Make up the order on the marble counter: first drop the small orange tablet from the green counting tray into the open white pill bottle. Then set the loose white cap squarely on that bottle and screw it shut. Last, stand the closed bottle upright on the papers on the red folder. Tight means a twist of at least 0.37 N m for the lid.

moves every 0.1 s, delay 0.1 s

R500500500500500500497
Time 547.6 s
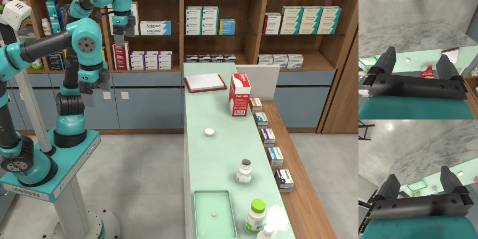C537 R434641468500600500528500596094 L444632563500600500529499596094

R506505496501505499500 L506506498500495500500
R516513491502513497496 L516514494500488500497
R526520486503521496500 L525523489500481500500
R531524482504526495494 L531528487500475500500
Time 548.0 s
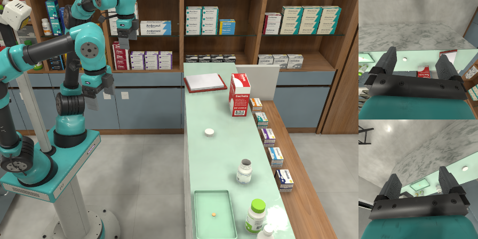C537 R440646465504600503545496589087 L450637560500600500512500599091

R537529478505530495500 L536533485500472500500
R539530477506533495495 L538535485500470500496
R541531476507534494500 L540536484499468500500
R541532476508535494495 L541537484499468500500
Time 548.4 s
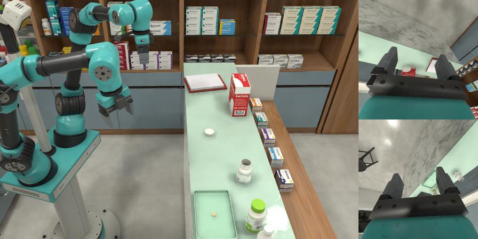C537 R457659455514599508580484558076 L466652553499600500467500594087

R541532476509535495500 L540536484500469500500
R541532476509535495495 L540536484500468499496
R541532475509535495500 L541537484500468499500
R541532475510534495495 L541537484500468500500
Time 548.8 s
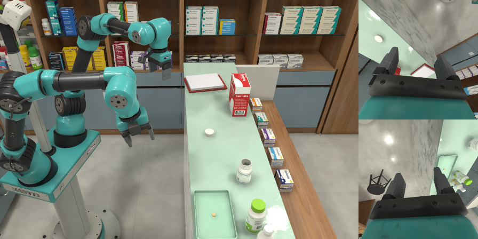C537 R475673445525596511596474507066 L484668546500600500427500568083

R542532476511534495500 L540536483500469500500
R543532475512535495494 L541537483500468500497
R541532475512534495500 L540537484500468500500
R541531476512533495496 L540537484500469499500
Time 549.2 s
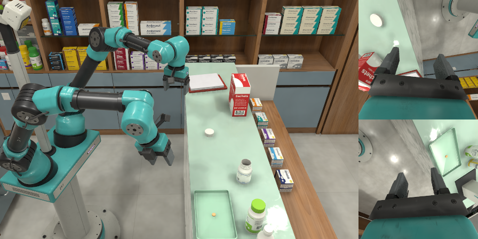C537 R493687434537592512584472454055 L502684539499600500404499526080

R541530476513533494500 L539536484500469499500
R540530476514532494495 L539536484500469500496
R538529477514531495500 L538535485500471500500
R535527480512528496500 L534531486500474500500
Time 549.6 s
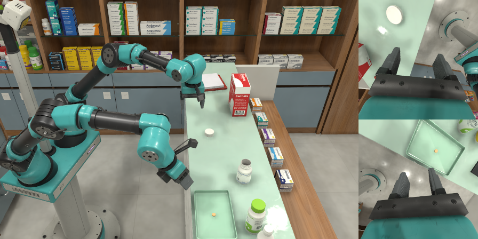C537 R508698425547587510555479419046 L517698533499600500401499486076

R531523481511524495500 L529527488500476499500
R527520484510521495495 L524523490500480499500
R522516487509518496500 L519517492500485500500
R519515489508515497500 L517516494501488500500
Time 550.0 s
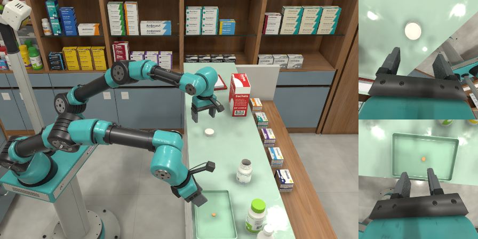C537 R522709417556583506519494402041 L530710527500600500413499452076

R514510491505511498500 L513511495500491500500
R510507494503507498500 L509508497500493500500
R506504497502504499500 L505505498500496500500
R503502498501502499500
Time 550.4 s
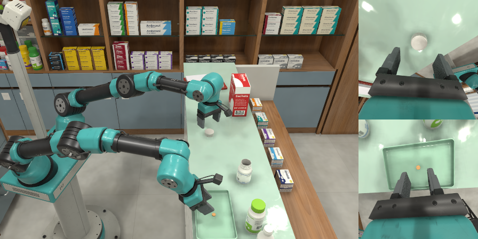C537 R527712414558581504507499400041 L534713526500600500418500442076

L501501499500499500500
R500499500500500500500 L500500500
hold
R500500500
